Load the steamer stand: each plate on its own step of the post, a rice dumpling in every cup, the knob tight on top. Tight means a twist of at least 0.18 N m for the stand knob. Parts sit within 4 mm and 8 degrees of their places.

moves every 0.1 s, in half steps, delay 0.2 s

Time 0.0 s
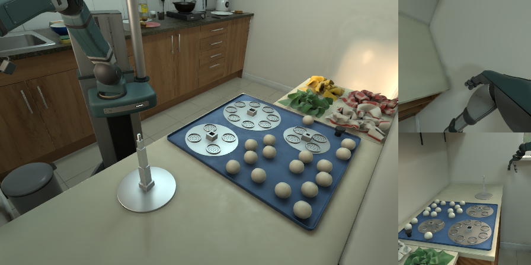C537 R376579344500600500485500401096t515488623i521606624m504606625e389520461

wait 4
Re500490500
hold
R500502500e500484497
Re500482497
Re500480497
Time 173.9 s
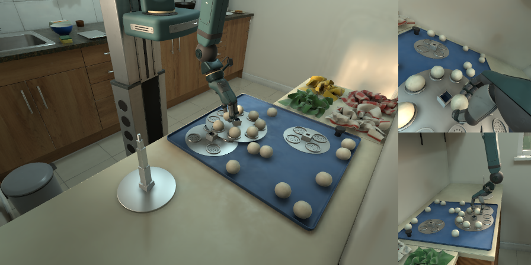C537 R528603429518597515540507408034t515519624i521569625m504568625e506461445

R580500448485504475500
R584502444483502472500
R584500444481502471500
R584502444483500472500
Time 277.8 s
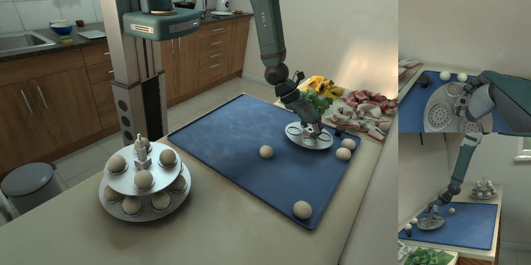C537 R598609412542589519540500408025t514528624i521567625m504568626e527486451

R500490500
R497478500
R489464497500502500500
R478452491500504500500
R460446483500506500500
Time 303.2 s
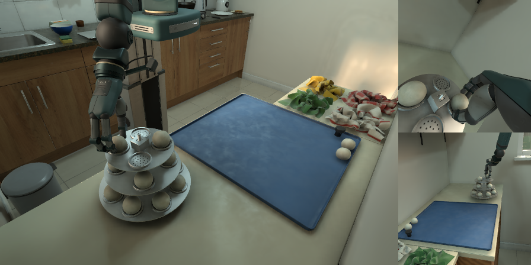C537 R452578351508599489479491403045t515517624i521577626m504576625e453454432

R501492501t501500500
R500476503
R511462506500498500500
R531458513500496500500
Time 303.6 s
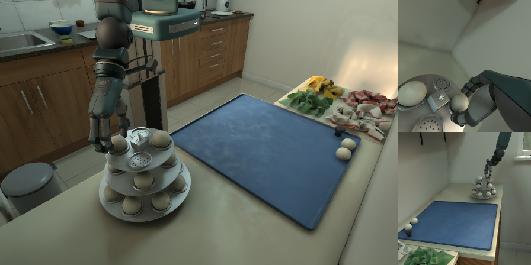C537 R452576352509599489479491403049t515515624i521579626m504578625e453452434

R557470521499492499500
R584492526497486497500
R599506528499484496500
R606510530499482496500
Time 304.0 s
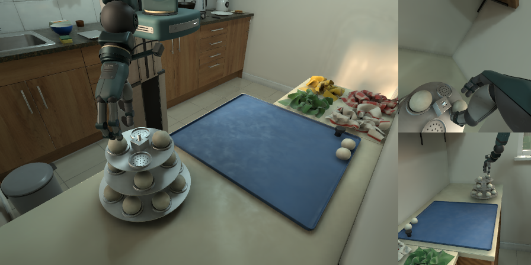C537 R461569355510599489484490402049t515515624i521579626m504578625e459447438

R608510531499482496500
R608510531499482496500
R608512531499482496500
R609512530499482496500
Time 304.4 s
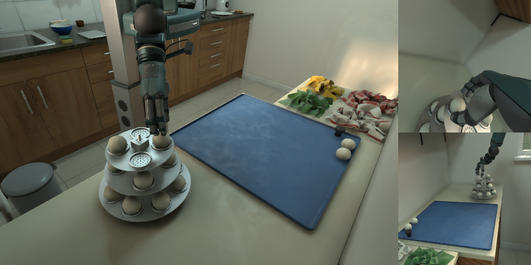C537 R483571361514598489497489401049t515515624i521579626m504578625e468447439

R609510530499480496500
R609510530499480496500
R609510530499482496500
R608510531500482494500
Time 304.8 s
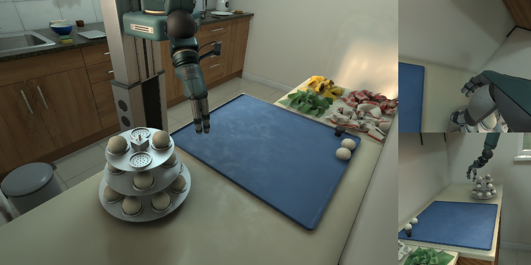C537 R506574368518598490511488401049t515515624i521579626m504578625e479448440

R609510533500482494500
R609510533499482496500
R606510532499482496500
R608510531500482494500
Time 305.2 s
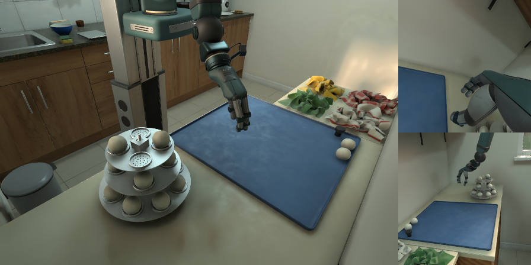C537 R529576374522597493525487404049t515515624i521579626m504578625e490452441

R608510534500482494500
R606508532500484494500
R606510532500484494500
R608510531499484496500
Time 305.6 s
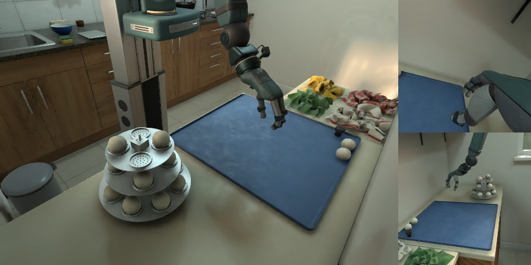C537 R552578381526597496537486408049t515515624i521579626m504578625e500456444

R606510532502484496500
R606510532502486496500
R605510531500486494500
R605510531500486494500
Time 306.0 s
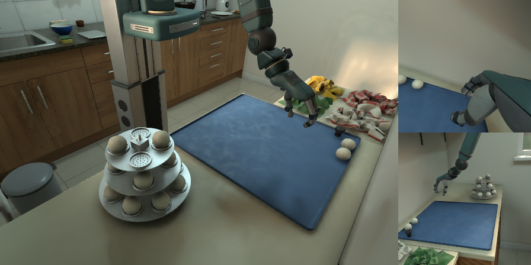C537 R576581388528596500547486413049t515515624i521579626m504578625e511463447

R605508531500488494500
R605508531500488494500
R605510531500488494500
R605510531500490494500
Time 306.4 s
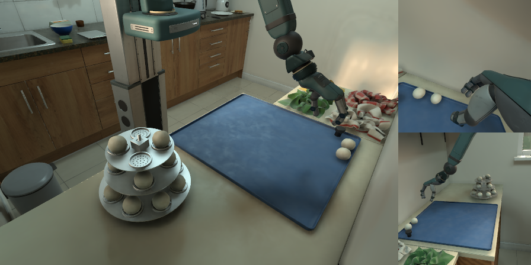C537 R599583394531595503555484418049t515515624i521579626m504578625e520473450

R594524528500490494500
R571548521500492497500
R550572513
R536590510500496497500
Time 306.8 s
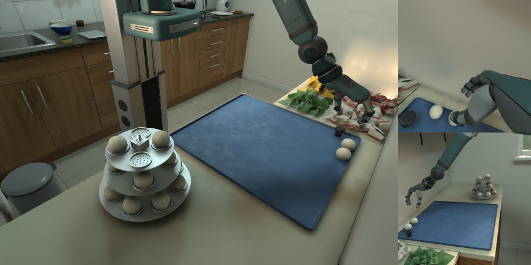C537 R620587400533594506561483422049t515515624i521579626m504578625e528487453

R524584505
R514560503
R506534503
R500514500
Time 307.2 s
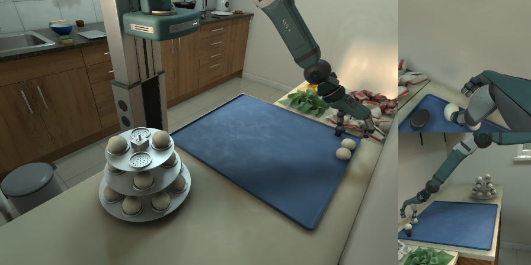C537 R628605403534594507563483424049t515515624i521579626m504578625e532506454

hold
hold
hold
R501512499
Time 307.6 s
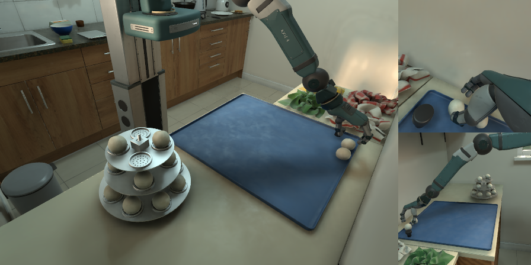C537 R628608403534594507563483424049t515515624i521579626m504578625e532508454

R504524496t500505500i500494500m500496500
R503530494
R502528496t500505500m500496500
R500518497t500505500i500494500m500496500
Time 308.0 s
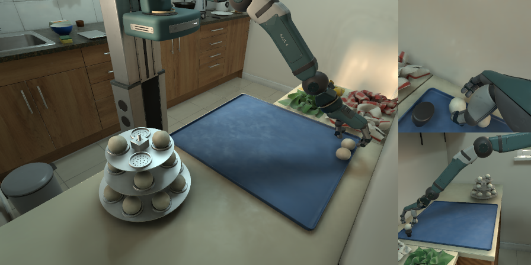C537 R629612402534594507563483424042t515518624i521574626m504576625e531514454

Rt500499500i500494500m500496500
Ri500499500m500496501
Rm500496501
Rm500495500
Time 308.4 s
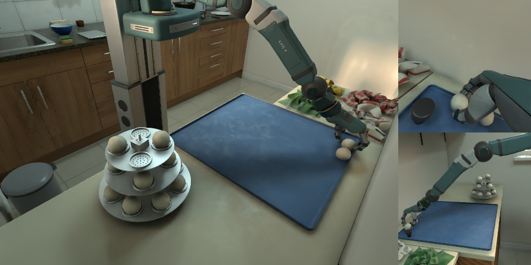C537 R629614402534594507562483424038t515518625i521571626m504571625e531517454

Rm500494500
Rt500504499i500497499m500499499
Rt500506499i500496499
Ri500496499m500500499
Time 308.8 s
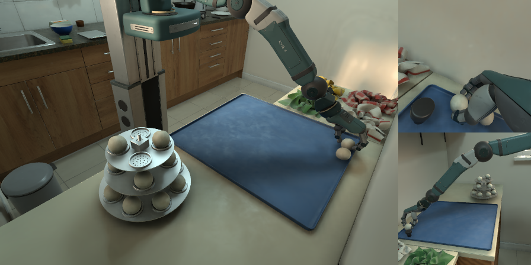C537 R629614402534594507562483424037t516518624i521571626m504567626e531517454

hold
Rm500498500
hold
hold
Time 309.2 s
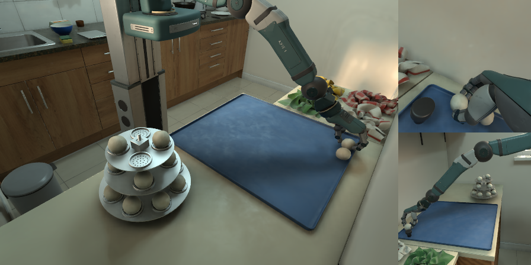C537 R629614402534594507562483424034t515520624i521570625m504568625e531517454

R500482500
R497466500
R477458496500502500500
R451458491500504500500
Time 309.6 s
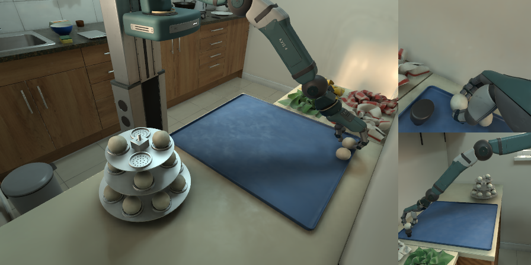C537 R629611402534594507562483424034t515520624i521569625m504567625e531512454

R426464484500508500500
R405472479501510501500
R399476479501512501500
R396476479501512501500
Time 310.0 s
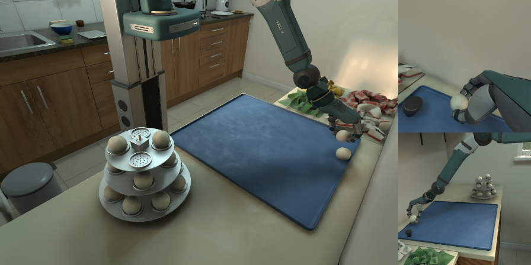C537 R614603399535594505558482420033t515520624i521569625m504567625e528494450

R395476478501514501500
R395476478501514501500
R395478478500514500500
R396478476500514500500
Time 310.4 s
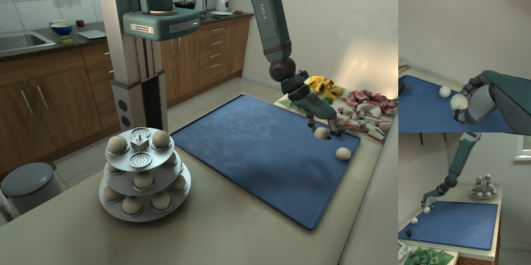C537 R591597394535594501550483415033t515520624i521569625m504567625e520479446

R396476476501516501500
R395476478501516501500
R395476478500516503500
R393478476501518501500
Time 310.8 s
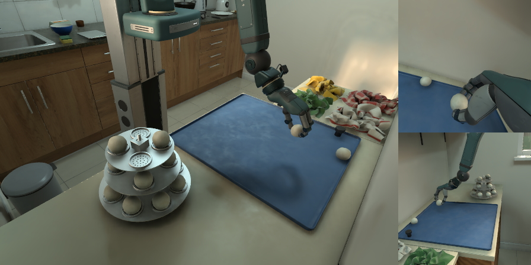C537 R569592389536593497539482410033t515520624i521569625m504567625e511469442

R393478476500518500500
R396476476500518500500
R396476476501520501500
R395476478501520501500
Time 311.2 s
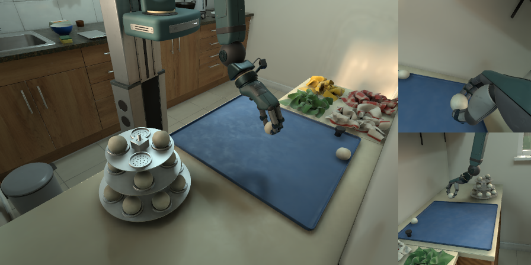C537 R546587385535593492526482405033t515520624i521569625m504567625e500461440

R395476478500520500500
R393476476500522500500
R393478476500522500500
R395476478500522503500
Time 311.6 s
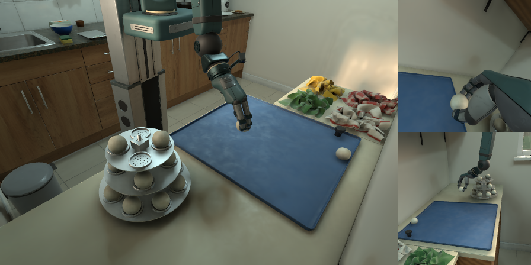C537 R523581380533593487511483402033t515520624i521569625m504567625e488454438

R393476476500522503500
R393476476500524500500
R395476478500524500500
R395476478499522501500
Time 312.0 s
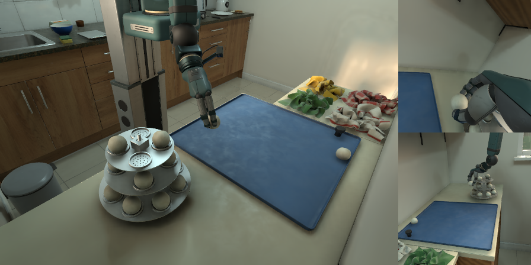C537 R501576375530594482494483402033t515520624i521569625m504567625e476449438

R393476479501524501500
R392476477501524501500
R395476478499522501500
R402480479499522501500
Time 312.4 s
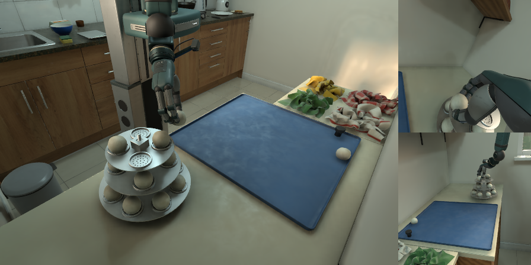C537 R478571370527594477477483404033t515520624i521569625m504567625e465445441

R420494484500518500500
R444512489501512501500
R469528493
R487532498
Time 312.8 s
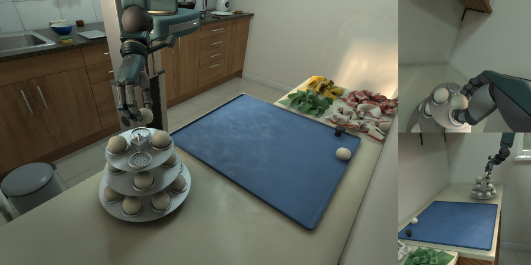C537 R462570367523594474465483408033t515520624i521569625m504567625e457444441

R497520500
R499506501
R499500501
hold
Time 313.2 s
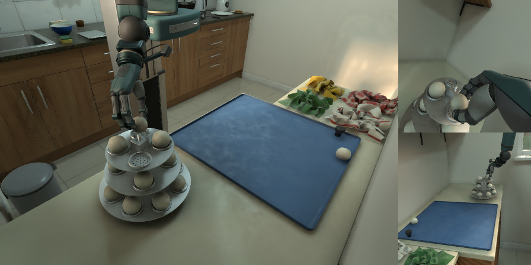C537 R460574367523594474464483408033t515520624i521569625m504567625e456448437

hold
R500506500
R500512500
R500514500
R500514500t501502500
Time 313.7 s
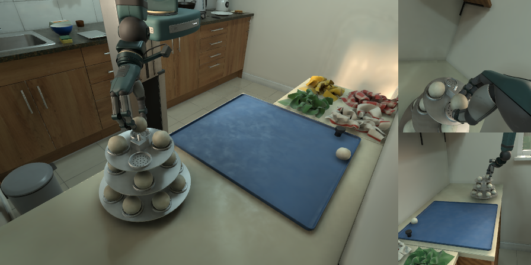C537 R460575367523594474464483408033t515520624i521569625m504567625e456449436

R500508500t500501500i500499500
R500504500t500499500i500501500m500501500
Rt500497500i500504500m500504500
Rt500495500i500506500m500506500
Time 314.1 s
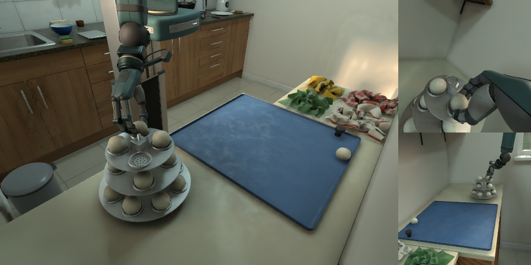C537 R460577367523594474464483408033t515520624i521569625m504567625e456450435

Rt500493500i500508500m500511500
Rt500497500m500508500
hold
hold
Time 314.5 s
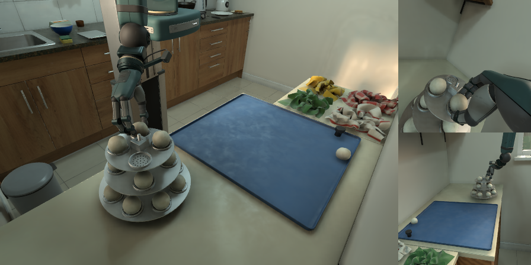C537 R460578367523594474464483408046t515515624i521576625m504575625e456450435

R501484504
R505466506
R519460509500496500500
R541466511500492500500
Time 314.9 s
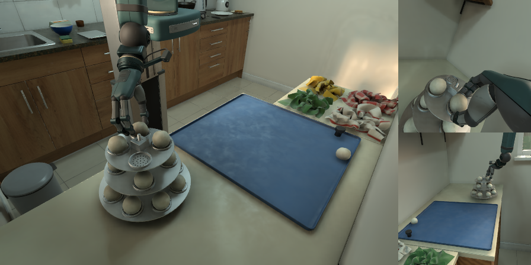C537 R460575367523594474464483408048t515515624i522578625m504578625e456447437

R569486513500486500500
R593508512501480499500
R606520511503478500500
R610522513503476500500
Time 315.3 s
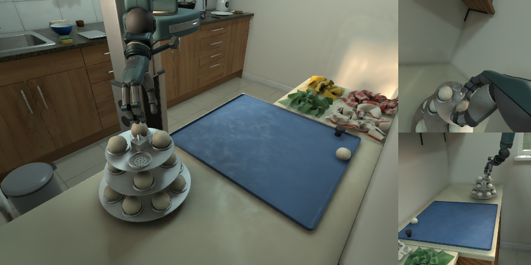C537 R471570370525594476472483405048t515515624i522578625m504578625e463445440

R610520516501476499500
R611520517501476499500
R611520514501478499500
R611522514501478499500
